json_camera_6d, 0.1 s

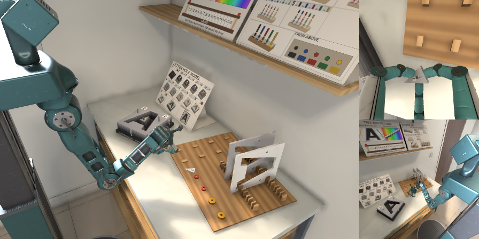R -67 150 1261, 7 61 79, -1 79 -61, 21, tips 0 -18 136, 17 10 136, -17 10 135. Base. Camera 1713, 1 -83 -55
{"arm": {"position": [-0.067, 0.150, 1.261], "rotation": [0.998, -0.032, -0.058, -0.010, 0.792, -0.610], "gripper": 0.021, "thumb": [0.000, -0.018, 0.136], "index": [0.017, 0.010, 0.136], "middle": [-0.017, 0.010, 0.135]}, "base": [0.000, 0.000, 0.000]}

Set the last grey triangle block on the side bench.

{"arm": {"position": [-0.086, 0.168, 1.259], "rotation": [0.995, 0.008, -0.096, -0.063, 0.817, -0.574], "gripper": 0.006, "thumb": [0.000, -0.012, 0.131], "index": [0.012, 0.005, 0.133], "middle": [-0.012, 0.003, 0.132]}, "base": [0.000, 0.000, 0.000]}
